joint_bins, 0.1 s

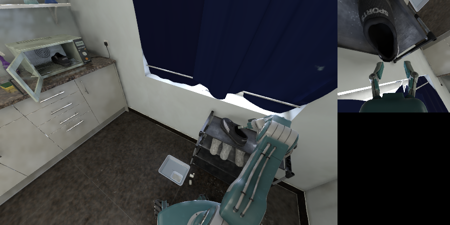R joints 49 66 58 42 55 -79, 556 -454 790, 50 26 -83, -15 97 21, 44. Base. Head -6 43. Camera 25 143 1489, 73 -7 -68, -10 -100 0

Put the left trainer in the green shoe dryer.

130 121 144 146 121 110 161 128 128 128 128 128
